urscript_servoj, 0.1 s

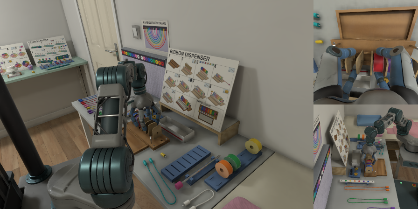R joints 48 -112 46 64 18 75 -11, 419 273 63, 3 -12 -99, 54 83 -8, 82, tips 0 -50 157, 51 0 158, 0 51 158, -48 0 157. Torso joints 497. Base. Camera 157 -544 605, 33 82 -46, 91 -41 -9
servoj([0.8464, -1.9512, 0.8021, 1.1144, 0.3123, 1.3072, -0.1907])
rq_move(125)
set_thumb([0.000, -0.050, 0.157])
set_index([0.051, 0.000, 0.158])
set_middle([0.000, 0.051, 0.158])
set_ring([-0.048, 0.000, 0.157])
set_torso([0.497])
set_base([0.000, 0.000, 0.0000])

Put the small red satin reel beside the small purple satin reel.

rq_move(109)
set_thumb([0.000, -0.057, 0.157])
set_index([0.057, 0.000, 0.158])
set_middle([0.000, 0.057, 0.158])
set_ring([-0.057, 0.000, 0.157])
set_base([0.000, 0.000, 0.0004])
